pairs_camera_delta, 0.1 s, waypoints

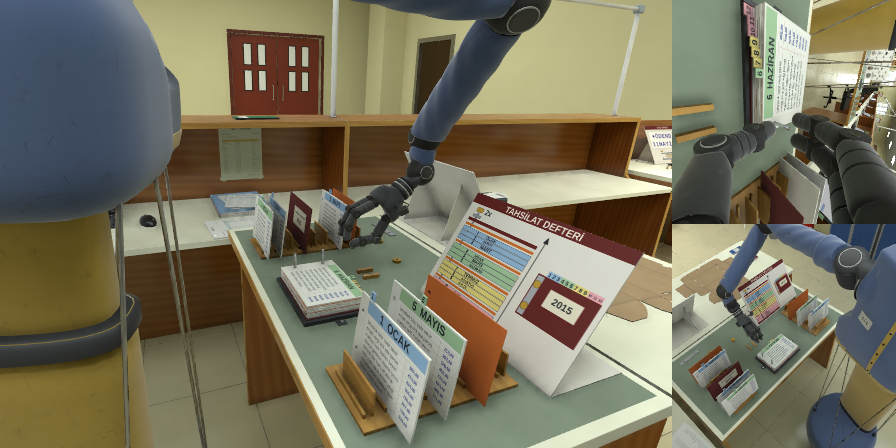R 42 35 1132, -73 68 -7, -56 -66 -50, 20, tips 0 -22 177, 15 20 178, -15 20 178. Base. Camera 1333, 3 -94 -33

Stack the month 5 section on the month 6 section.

position x=+14 y=-28 z=-104 rotation rx=+7.6 ry=+6.1 rz=-17.0 grip=-1 thumb thumb_x=+0 thumb_y=+0 thumb_z=+0 index index_x=+0 index_y=+0 index_z=+0 middle middle_x=+0 middle_y=+1 middle_z=+0 | base forward=+0 left=+0 turn_left=+0.0
